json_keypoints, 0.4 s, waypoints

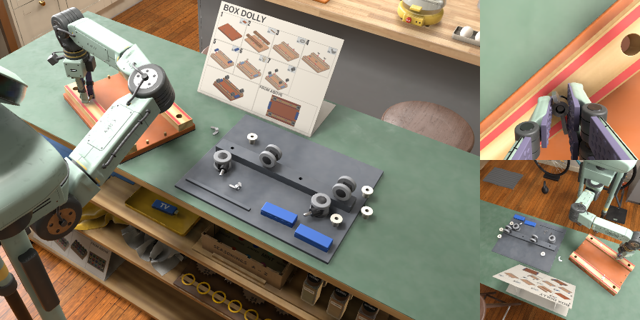R 593 373 952, 0 0 -100, 81 59 0, 14. Base. Camera -69 -778 1894, 56 45 -69, 65 -76 2
{"arm": {"points": [593.1, 372.9, 1071.7, 579.8, 363.3, 951.6, 606.9, 383.1, 951.8]}, "base": [0.0, 0.0, 0.000]}

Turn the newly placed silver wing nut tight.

{"arm": {"points": [593.4, 370.7, 1071.6, 583.8, 374.8, 951.7, 602.9, 368.2, 951.6]}, "base": [0.0, -0.2, 0.000]}
